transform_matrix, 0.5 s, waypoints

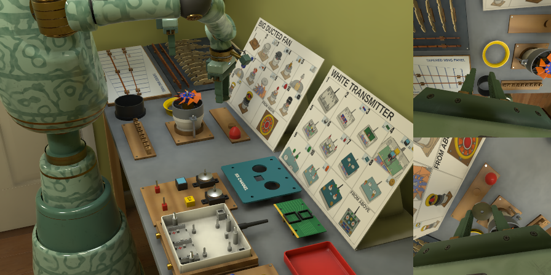R 483 -92 120, 0 -1 -100, -64 -77 1, 42. L 392 150 195, 0 -1 -100, -24 -97 1, 28. Base. Camera 1 -1579 859, 24 84 -49, 95 -29 -3
right matrix: 0.766 -0.643 0.001 0.483 -0.643 -0.766 -0.012 -0.092 0.008 0.009 -1.000 0.120; gripper: 0.042
left matrix: 0.972 -0.237 0.003 0.392 -0.237 -0.972 -0.008 0.150 0.005 0.007 -1.000 0.195; gripper: 0.028
base: 0.000 0.000 0.000

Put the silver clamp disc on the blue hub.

right matrix: 0.771 -0.637 -0.007 0.412 -0.637 -0.771 -0.009 -0.070 0.001 0.011 -1.000 0.170; gripper: 0.037
left matrix: 0.972 -0.237 0.004 0.392 -0.237 -0.972 -0.007 0.151 0.005 0.006 -1.000 0.195
